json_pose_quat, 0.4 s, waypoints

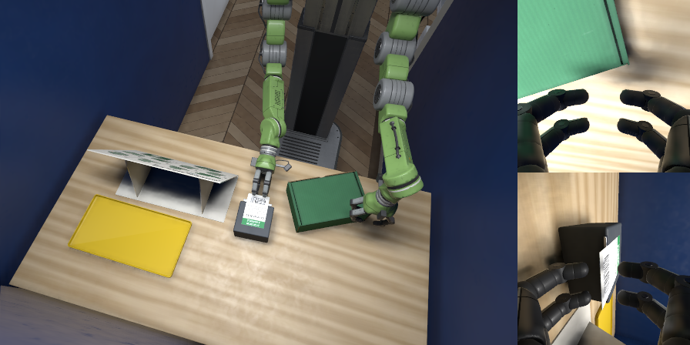R 631 -100 76, 95 7 -31, 30 2 95, 30, tips 19 -23 131, 18 23 131, -18 23 131, -18 -23 130. L 626 252 138, 7 -3 -100, -10 99 -4, 32, tips 19 24 131, 18 -24 131, -18 -24 130, -18 24 131. Base. Camera 1019 -11 1101, -42 -10 -90, -27 96 2
{"right": {"position": [0.631, -0.100, 0.076], "rotation": [0.401, 0.552, 0.589, 0.432], "gripper": 0.030, "thumb": [0.019, -0.023, 0.131], "index": [0.018, 0.023, 0.131], "middle": [-0.018, 0.023, 0.131], "ring": [-0.018, -0.023, 0.130]}, "left": {"position": [0.626, 0.252, 0.138], "rotation": [0.036, -0.052, 0.998, -0.016], "gripper": 0.032, "thumb": [0.019, 0.024, 0.131], "index": [0.018, -0.024, 0.131], "middle": [-0.018, -0.024, 0.130], "ring": [-0.018, 0.024, 0.131]}, "base": [0.000, 0.000, 0.000]}

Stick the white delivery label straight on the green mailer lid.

{"right": {"position": [0.641, -0.099, 0.074], "rotation": [0.400, 0.553, 0.590, 0.431], "gripper": 0.029, "index": [0.018, 0.022, 0.131], "middle": [-0.018, 0.022, 0.131], "ring": [-0.018, -0.022, 0.131]}, "left": {"rotation": [0.035, -0.052, 0.998, -0.016]}}
